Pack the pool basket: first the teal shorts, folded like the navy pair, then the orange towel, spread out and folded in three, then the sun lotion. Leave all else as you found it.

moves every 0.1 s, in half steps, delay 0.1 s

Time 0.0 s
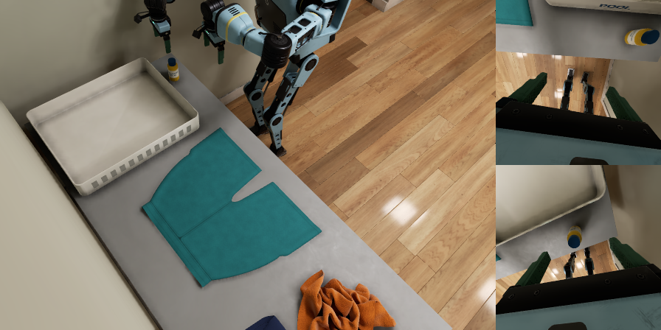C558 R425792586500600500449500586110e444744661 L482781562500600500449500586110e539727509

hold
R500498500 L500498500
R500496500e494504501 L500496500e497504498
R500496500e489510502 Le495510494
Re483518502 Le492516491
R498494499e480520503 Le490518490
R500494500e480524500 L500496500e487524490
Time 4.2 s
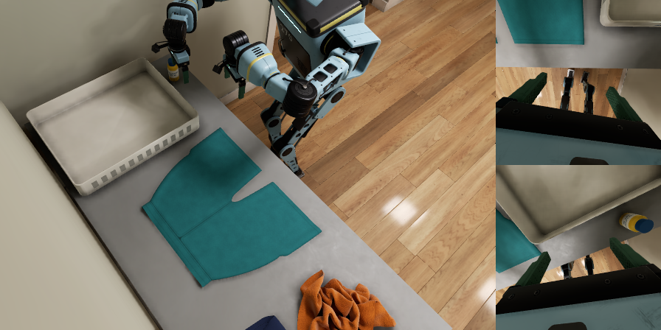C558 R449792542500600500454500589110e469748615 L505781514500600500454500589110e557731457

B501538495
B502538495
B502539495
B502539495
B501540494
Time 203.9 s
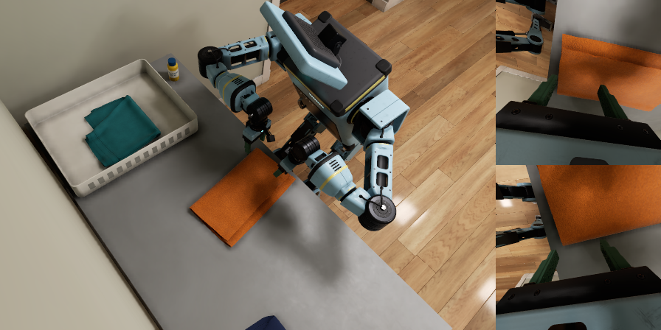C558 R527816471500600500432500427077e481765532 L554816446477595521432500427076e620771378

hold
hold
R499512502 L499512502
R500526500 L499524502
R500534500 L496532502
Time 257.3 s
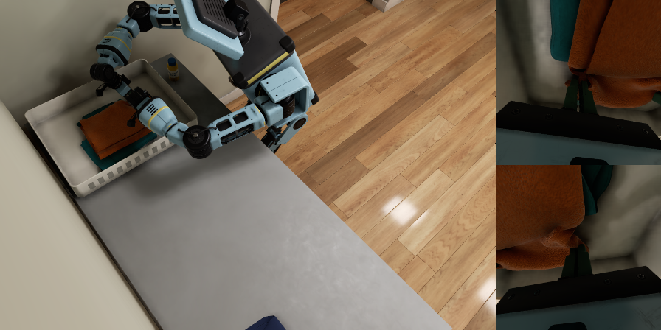C558 R394832544538589526436505576003e403767599 L423832509516595526436490576006e474778446

R505514504501500498500 L503514502
R505514504 L505512504501500498500
R503512502 L505512504
R505510504 L505512504
R505510504 L505510504
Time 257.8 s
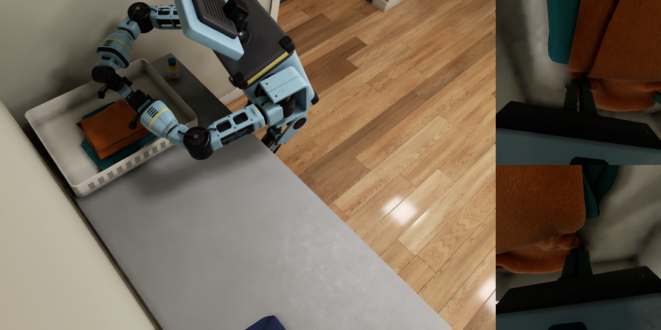C558 R395835545539588527436505576003e404769599 L424835510517595527436490576006e474781446

R504512505 L505508504
R504512505 L505508504
hold
hold
L500500500
hold
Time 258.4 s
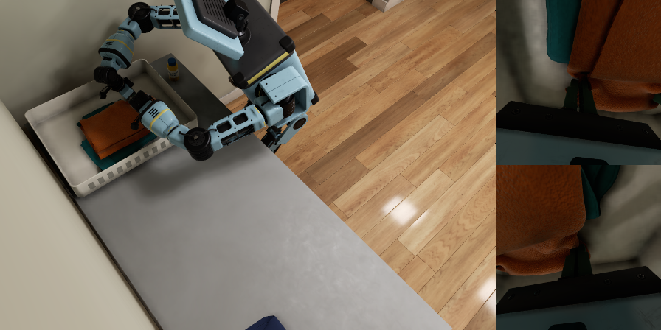C558 R396837546539588527436505577003e404770600 L425837511517595527436490576006e475782446

hold
R503502502e498494499 L503502502
R506504505 L505504506
R510504507 L508504506
R510504507 L510504507
R511504508 L510504507
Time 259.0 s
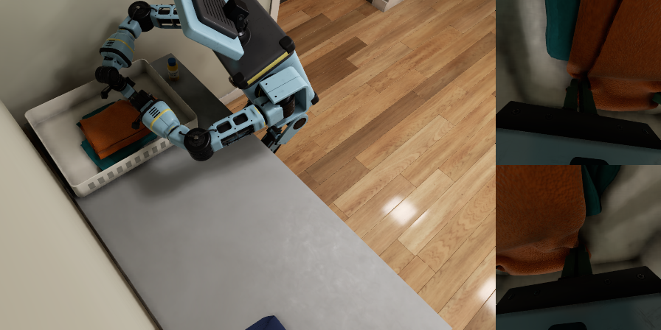C558 R398837547539588527436505576003e404769601 L426837512517595527436489576006e475782446

R510504510 L510504510
R510504510 L512504511
R510504510 L511502508
R508504509 L510502507
R507504508500500500510 L508502506501500498509
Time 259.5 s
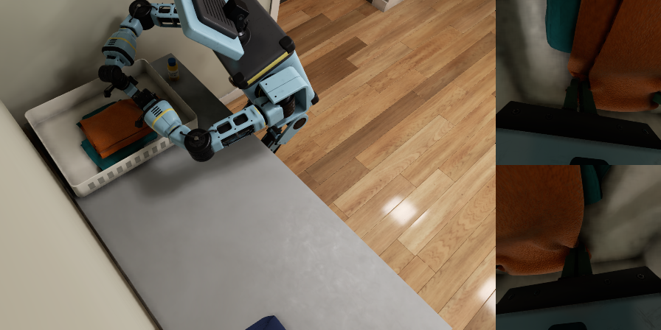C558 R400837549539588526436505576003e404769604 L429837514517595527436490576006e475783446

R503504510 L507502500
R497504510501500498520 L508502496500500500518
R493502510 L508500493
R493500510500500500511 L506500492500500500509
R492500511 L506500492
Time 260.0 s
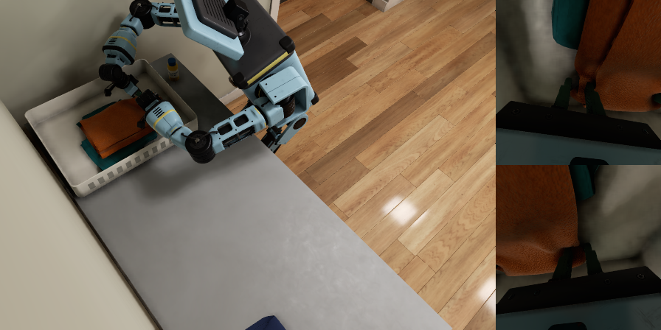C558 R400838551539588527436506577030e404769606 L431838514517595527436489576032e476783444

R491500508502498501510 L506500492500500500510
R491502508 L507500490
R492500507500500500500 L506500492
R495500506
hold
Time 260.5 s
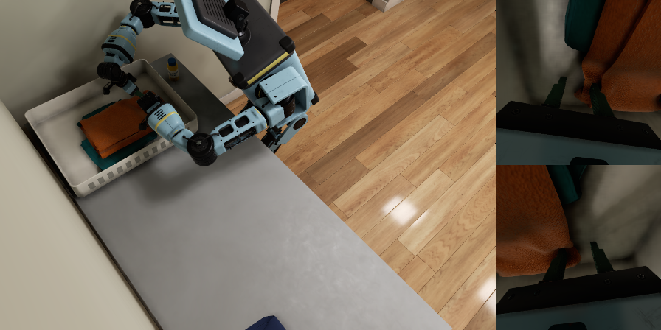C558 R398838553539588527435505576044e405769608 L432838512517595528436489576044e478783441

L500500500
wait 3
R497494498 L497494498
R494488495 L496486495
R493482492 L495482494
R493478492 L494480495
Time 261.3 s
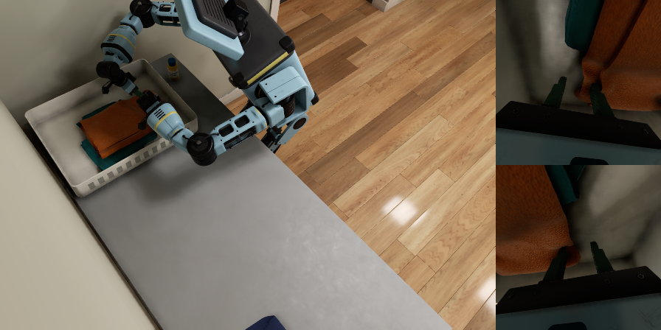C558 R397836553539588527436505576044e404769607 L432836511517595528436489576044e478782441

R494476495 L495476496
R497474498 L497474498
R501474498 L497472500
R502474497e500482503 L499472504
R505474496e500480503 L501476506
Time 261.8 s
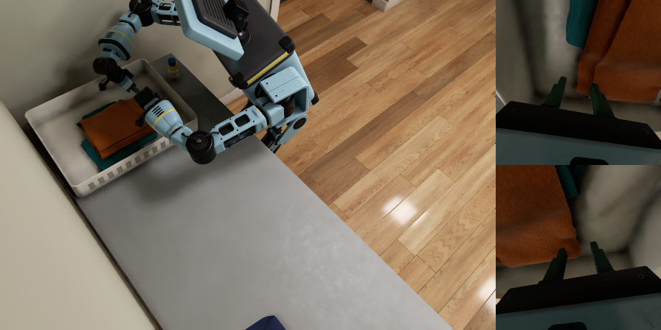C558 R396830552539588527435505576044e404766607 L431830510517595527436489576044e477779441

R507476498 L498478506
R507480498 L498480506
R507484498 L500482507
R506490499
hold
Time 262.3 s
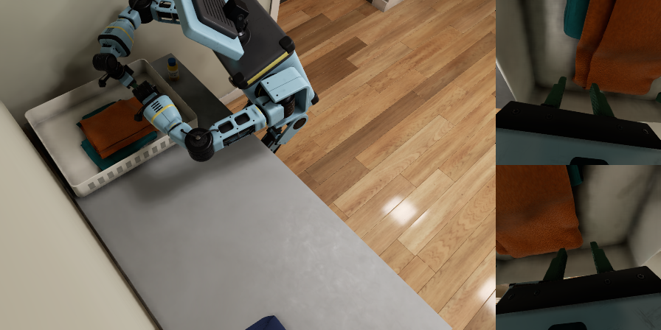C558 R398824551539588527436505576044e404763607 L431824512517595527436490576044e476776442

hold
hold
R509500502500500500497 L504500511
R520502503501500498500 L509502522498500499497
R526504505502500497500 L511504528
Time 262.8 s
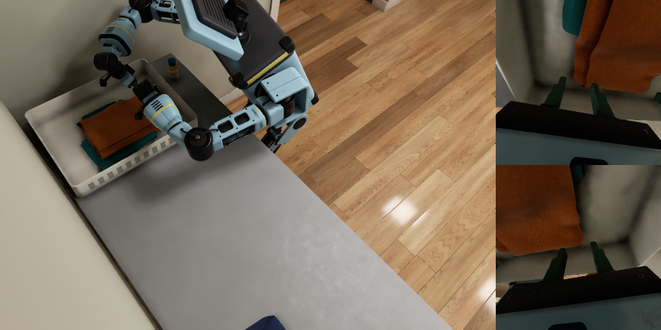C558 R399823551539588527436505576041e404763608 L431823514517595527436490576044e475776442

R528504506504500498494 L513506530497500498497
R530506507504500498500 L513506530
R530508507502500497496 L513508530500500497500
R528508506502500497500 L511510531498500496500
R528508506502500497496 L511510528497500498497
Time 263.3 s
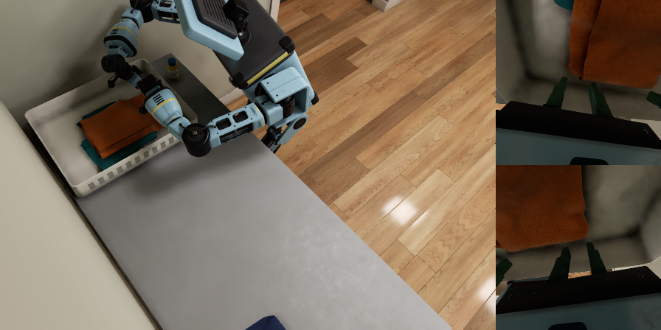C558 R407825553541586530436504576031e405764610 L435825522519595526436493576040e473777447

R525510507505500496500 L509512524497500498500
R521512506505500496497 L510514520
R515514504 L508514513498500499500
R509518504501500498500 L507516508498500499500
R506522505501500498500 L505520506498500499500
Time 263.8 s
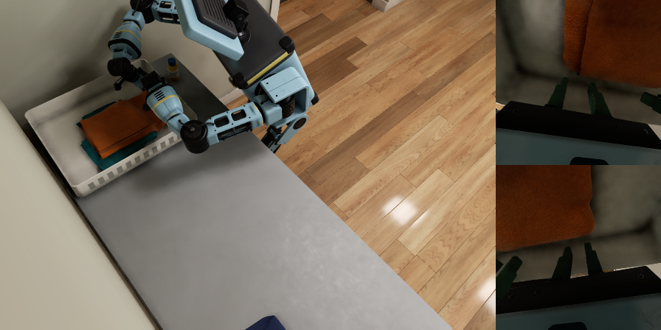C558 R413828555543584532436504576024e405766611 L437829527521595523436496576037e471778452

R505524504e500504497 L504524505
R503522502 L503524502
R500518500 L501520498
R495516496 L496516495
R490514493 L490512493
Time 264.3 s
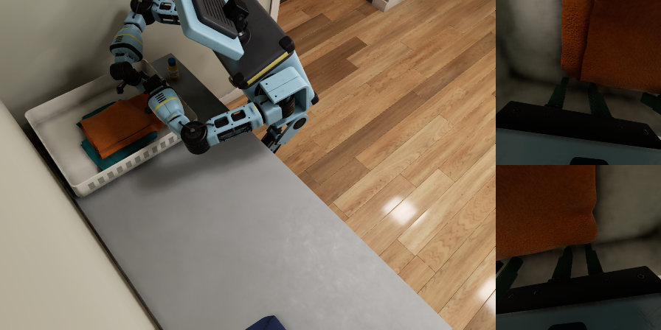C558 R414834555544584533436504576024e405768610 L438834528522595523436496577037e471781453

R489510492 L489510492
R487508490 L487510490500500500497
R487508490 L490508490
R490508490 L490508490
R490508493 L489508492
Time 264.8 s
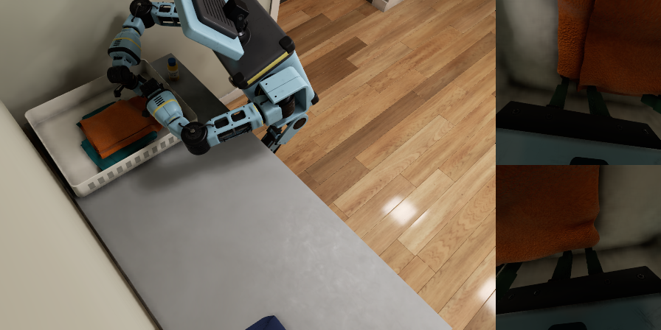C558 R411836553544584533436504576024e404769607 L435837526522595523436496577035e472782453

R492506494 L490506493
R492506494 L492506494
R492506494 L493506492
hold
R498504499
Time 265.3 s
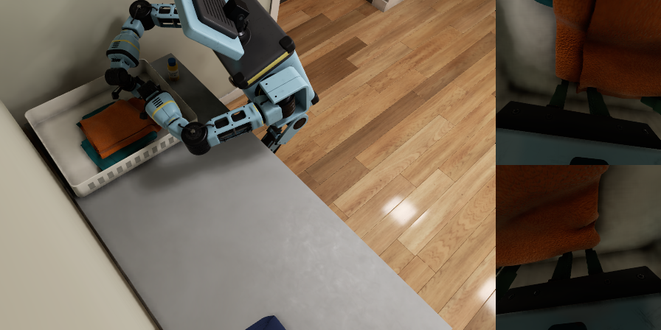C558 R409838551544584533436504576024e404770605 L433838524522595523436496577035e472783453

hold
hold
R502504501 L502504501
R506504505 L506504505
R508504509 L510504507
R512504511 L511502508
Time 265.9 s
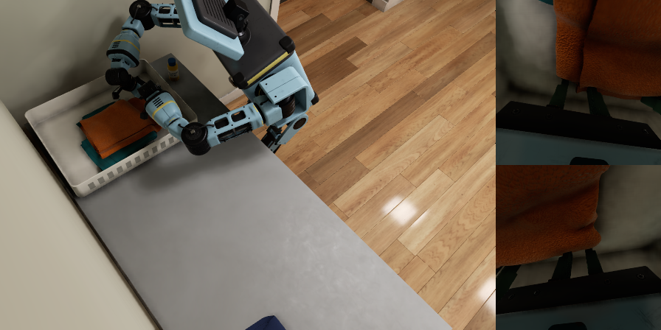C558 R409838551543584533436503576024e404770605 L434838524521595523436496576035e472783453

R514504511 L513502512
R516504512 L513502512
R515504514 L516502512
R515504514 L516502512
R513504512 L514502511
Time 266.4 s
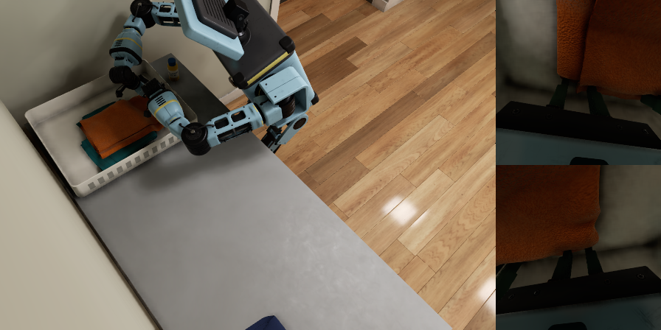C558 R413838554543584533436504576024e405770608 L437838527521595523436496576035e472783453

R512504511 L512504511
R512504511 L510504510
R510502510 L510500507
R506494505 L508492503
R500482500 L503482500e498482496
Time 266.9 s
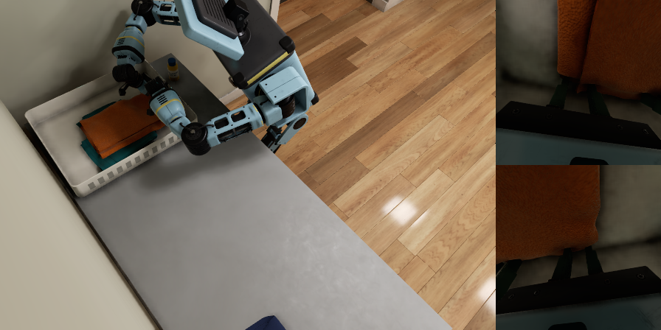C558 R415837557543584533436504576024e405770611 L439838529521595523436496576034e472784453

R497472498 L498472496
R497466498 L498466493
R495464496e498478499 L499464492
R494460495 L499460492
R493460492 L499460492
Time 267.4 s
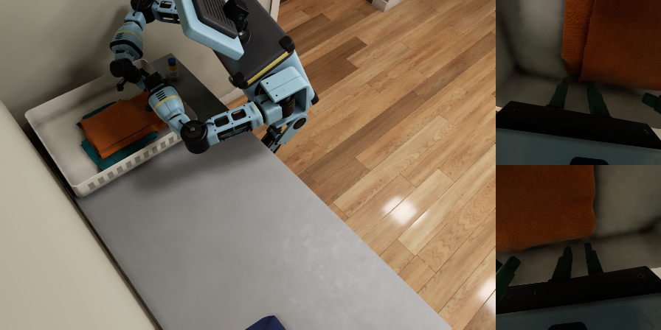C558 R414829556543584533436504576024e405766612 L439830528522595523436496576034e471779452

R493462492 L497460490
R490464493 L498462489
R490466493 L497466488
R493470492 L497472490
R494476495 L499478492
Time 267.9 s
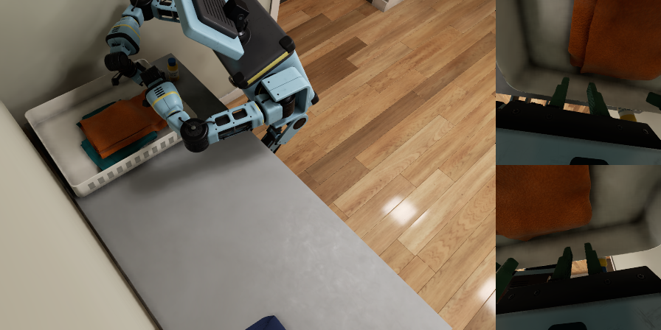C558 R412820554543584533436504576024e405762611 L439820525522595522436496577034e471773449

R495488496 L499488494
R498496499
L500500500
hold
B499501500
B492502500
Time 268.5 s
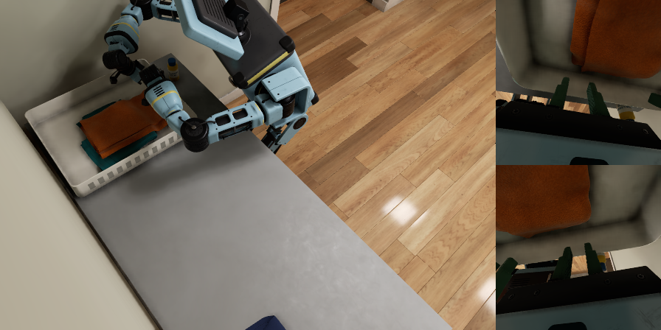C558 R411816553544584533436504576024e405761610 L438817524522595522436497576034e472772449

B480504500
B466507500
B454510500
B446511500
B442512499
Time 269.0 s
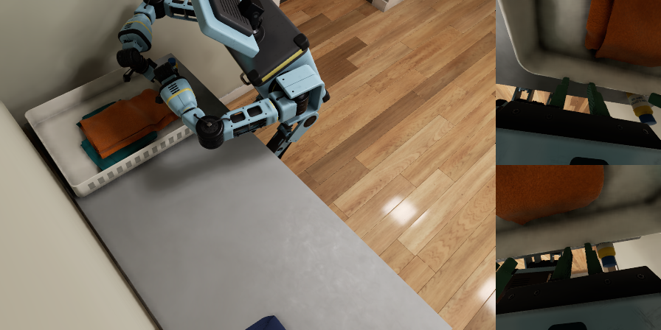C558 R427817558544584533436504576024e418761614 L454817528522595523436497577034e485772452

B442512499
B446512500
B453510500
B464508500
B477505500
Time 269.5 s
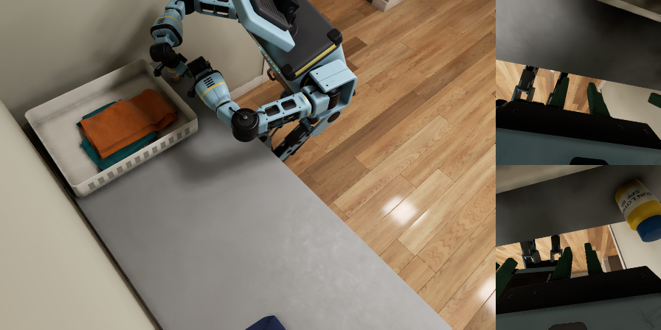C558 R457816567543584533436503577024e447761623 L484817537521595522436496577034e514772461

hold
hold
hold
hold
hold
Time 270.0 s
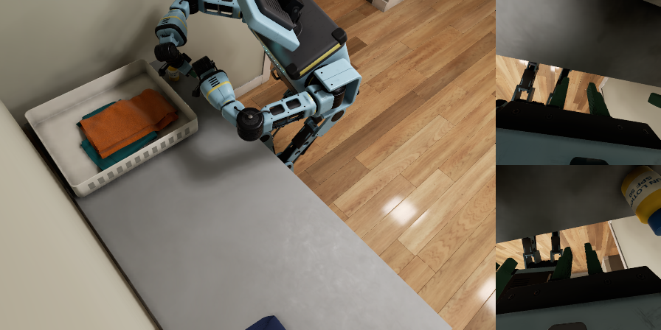C558 R459817568544584533436504577024e453761624 L486817538522595523436497577034e520772463

hold
hold
hold
R495494504497494500503 L507498498499500502506
R491488508493486502508e503482510 L514494495498500503512
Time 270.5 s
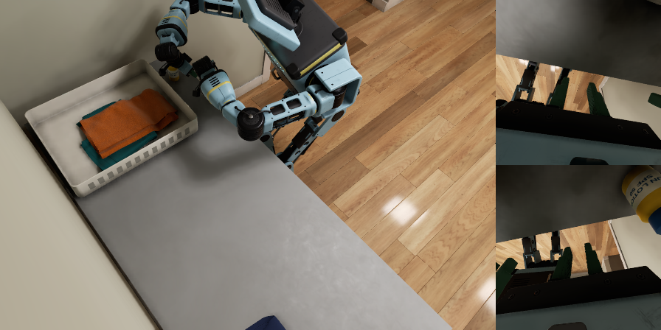C558 R459817568544584533436504577024e453761624 L487817538522595522436497577034e520772463

R487486510492482504500 L515492494
R486486512492482504505 L518492493496500502506
R483486512490480503500 L519492492495500504500
R482484514489478504506e505482516 L520492493495500504508
R482484514489478504500e505482516 L523490493496500502500
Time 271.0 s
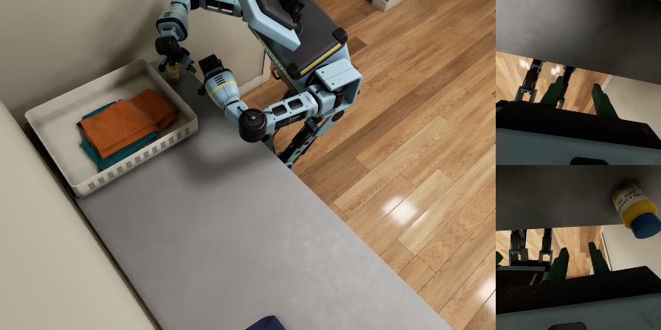C558 R455813571535588532423508563043e454757627 L492815536519596519436497577059e521770460

R482486514488476503506e507488523 L524490491496500505508
R479486514488474503500 L526490489496500505500
R478486516486474505507 L524488491495500504509
R480494517488472506500 L527490491495500504500
R475492516486472505505 L527488491495500504508
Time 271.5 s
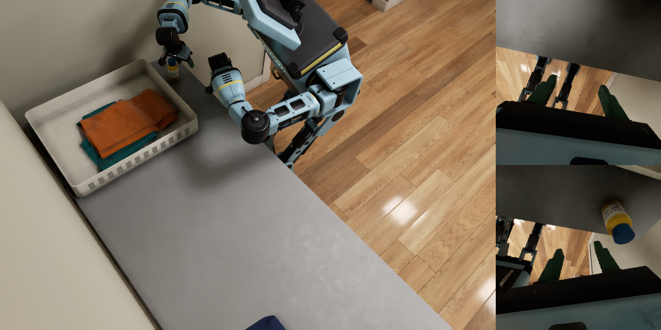C558 R450809575524593528410511542056e456754633 L498812534515598515436498577077e523767456

R475496516486472505500 L527488491495500504500
R475500516485470506504 L526488489495500504508
R474502518485470506500 L524488491495498504500
R471502518486470505503 L524490491495498504507
R470504520486470505500 L522490491495500504500
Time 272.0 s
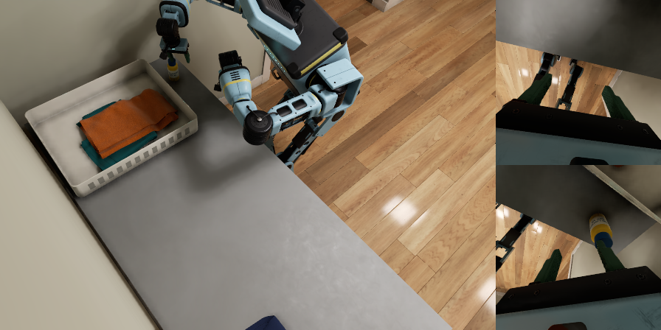C558 R443808580513597521401510514068e459755641 L506809531511599510435499576100e525763453

R470506520485470506504 L522490491495500504505
R471506518485470506500 L520492493498500503500
R475506516486470505503 L519494494498500503505
R479508512486472505500 L516494495496500502500
R482510511486472505500 L514494495
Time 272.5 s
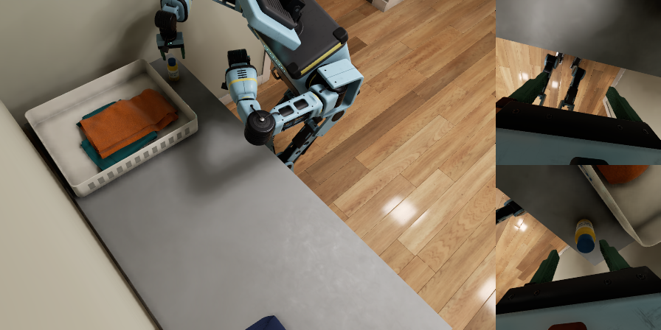C558 R435810584504599509401506484075e463757650 L511807529507600507435500576110e526761451

R487514508489478504500 L508496496499500502500
R491520506492484504500
R492532504494490501500
R495542504497494500500e502506504
R496542502497496500500
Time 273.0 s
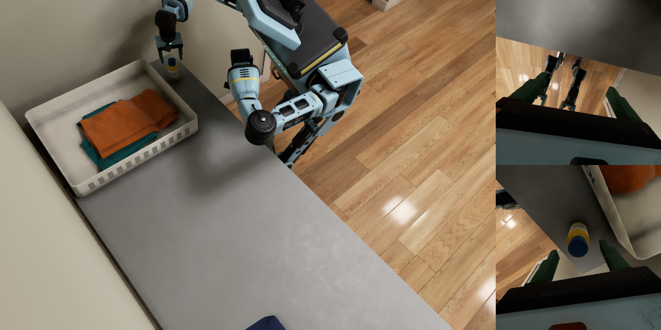C558 R432816586501600501405501468075e466760655 L513806528506600506435500576110e527760450

R498538499497496500500
R500534500499498502500
R500534500
R500532500
R500530500
